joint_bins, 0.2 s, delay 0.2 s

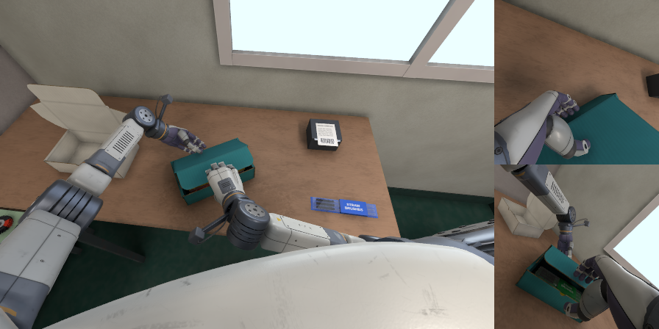R joints 7 21 -60 128 -32 -75 53, 406 -2 170, 40 7 -91, 90 18 41, 52, tips 15 14 125, 21 81 125, 4 80 125, -13 81 121, -27 83 109. L joints 53 13 -54 43 85 -68 33, 615 34 97, -55 -66 -50, -75 12 65, 59, tips 15 -11 124, 21 -85 125, 4 -84 125, -13 -85 122, -27 -87 109. Torso joints 771. Base. Head -14 57. Camera 117 -17 719, 53 -13 -84, -24 -97 0

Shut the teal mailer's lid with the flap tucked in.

122 132 123 112 97 150 154 138 128 128 128 128 128 128 128 128 128 128 128 128 128 128 128 128 128 128 127 128 128 127 153 128 129 129 128 128 128 128 128 128 128 128 128 128 128 128 127 128 128 128 128 128
